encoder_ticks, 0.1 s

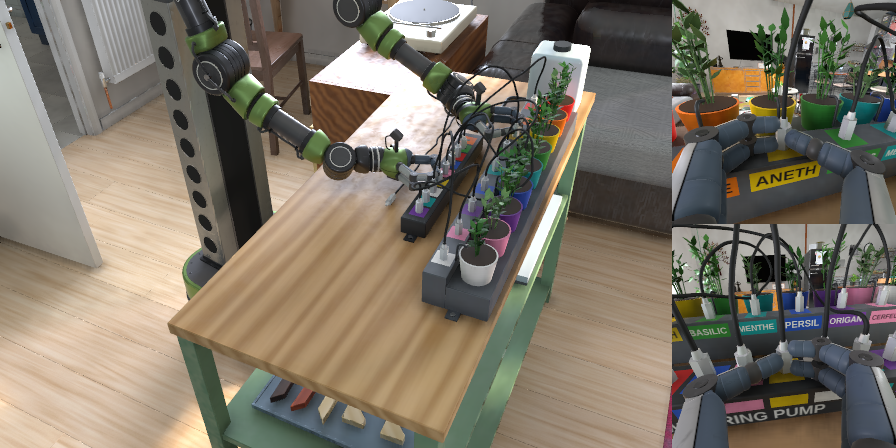R joints -13 12 51 122 -39 -41, 682 -44 856, 99 9 -5, 9 -100 3, 4, tips 0 -9 127, 12 12 131, -12 12 132. L joints 5 22 40 108 -54 -33, 757 171 892, 100 -9 -2, -9 -99 -5, 4, tips 0 9 127, 12 -12 131, -12 -12 131. Torso joints 678. Base. Camera 1258 -1076 1627, -52 60 -61, 78 62 -6
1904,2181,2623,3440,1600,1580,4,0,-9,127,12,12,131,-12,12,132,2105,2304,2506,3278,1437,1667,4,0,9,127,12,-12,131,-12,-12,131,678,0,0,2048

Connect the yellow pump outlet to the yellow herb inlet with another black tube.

1905,2186,2596,3446,1595,1571,0,0,9,113,12,-7,119,-12,-6,119,2105,2309,2475,3288,1434,1652,0,0,-9,113,12,7,119,-12,6,119,676,0,0,2048
